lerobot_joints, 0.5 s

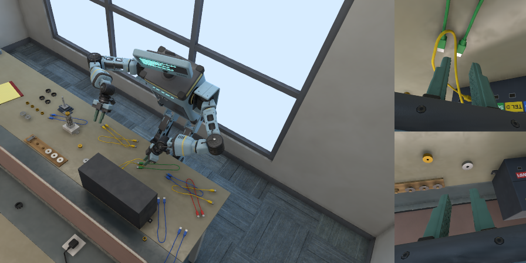R joints 116 66 -88 133 54 -69 61, 511 -247 194, 63 13 -77, -20 98 0, 27. L joints 114 49 -105 118 65 -48 27, 496 132 71, 31 -39 -87, 77 63 -1, 27. Torso joints 380. Base. Camera 1342 876 1568, -62 -31 -72, -56 82 12
{"right_j1.pos": 115.8, "right_j2.pos": 66.1, "right_j3.pos": -87.9, "right_j4.pos": 132.8, "right_j5.pos": 54.2, "right_j6.pos": -68.6, "right_j7.pos": 61.5, "right_grip.pos": 24, "left_j1.pos": 114.5, "left_j2.pos": 49.0, "left_j3.pos": -105.0, "left_j4.pos": 118.4, "left_j5.pos": 65.1, "left_j6.pos": -47.5, "left_j7.pos": 27.2, "left_grip.pos": 24, "t1.pos": 380.3, "forward.pos": 0.0, "left.pos": 0.0, "turn_left.pos": 0.0}

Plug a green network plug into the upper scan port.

{"right_j1.pos": 115.9, "right_j2.pos": 66.0, "right_j3.pos": -87.9, "right_j4.pos": 132.9, "right_j5.pos": 54.2, "right_j6.pos": -68.7, "right_j7.pos": 61.6, "right_grip.pos": 24, "left_j1.pos": 109.7, "left_j2.pos": 52.9, "left_j3.pos": -104.5, "left_j4.pos": 120.1, "left_j5.pos": 56.6, "left_j6.pos": -41.1, "left_j7.pos": 29.4, "left_grip.pos": 13, "t1.pos": 380.3, "forward.pos": 0.1, "left.pos": 0.0, "turn_left.pos": 0.0}
